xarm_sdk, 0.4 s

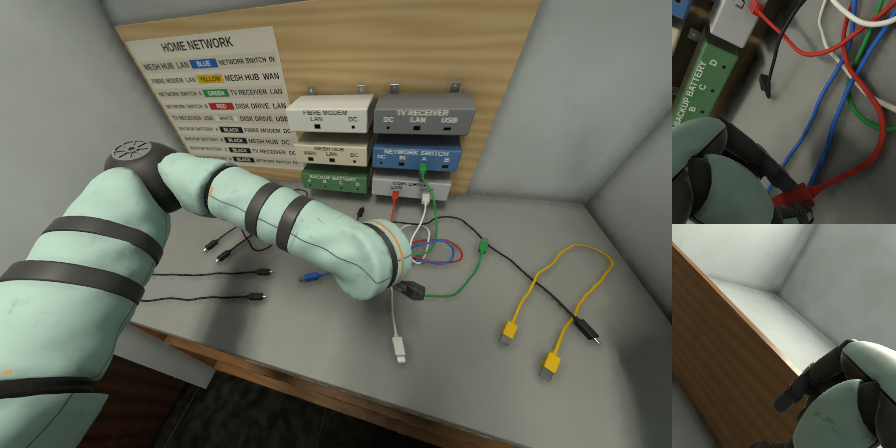R 541 -206 527, 92 38 9, -26 42 87, 16, tips 13 20 105, 12 60 105, 5 36 62. L 483 102 40, -5 26 -96, -98 -18 0, 1, tips 13 -30 103, 13 -50 104, 6 -37 53. Base. Head 17 27. Camera 246 26 414, 66 26 -70, 27 -96 -9
right.set_servo_cartesian([541.2, -206.2, 526.5, 83.8, 28.9, 109.2])
right.set_gripper_position(169)
right.move_thumb(12.9, 19.5, 104.6)
right.move_index(12.5, 59.8, 105.2)
right.move_middle(4.8, 36.4, 62.0)
left.set_servo_cartesian([482.9, 101.9, 40.5, -179.9, 15.5, -79.6])
left.set_gripper_position(12)
left.move_thumb(13.0, -30.0, 103.4)
left.move_index(13.2, -50.1, 104.2)
left.move_middle(5.7, -37.3, 52.8)
base.move(0.0, 0.0, 0.0)
head.move(16.7, 27.3)

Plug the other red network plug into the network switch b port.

right.set_servo_cartesian([541.1, -206.3, 526.6, 83.8, 28.9, 109.2])
right.set_gripper_position(171)
right.move_thumb(12.8, 19.6, 104.6)
right.move_index(12.3, 59.6, 105.2)
right.move_middle(4.7, 36.5, 62.3)
left.set_servo_cartesian([481.1, 102.4, 14.7, -179.9, 14.9, -77.8])
left.set_gripper_position(0)
left.move_thumb(11.7, -32.0, 103.5)
left.move_index(13.2, -47.2, 104.2)
left.move_middle(5.7, -36.9, 54.7)
base.move(0.1, -0.1, 0.0)
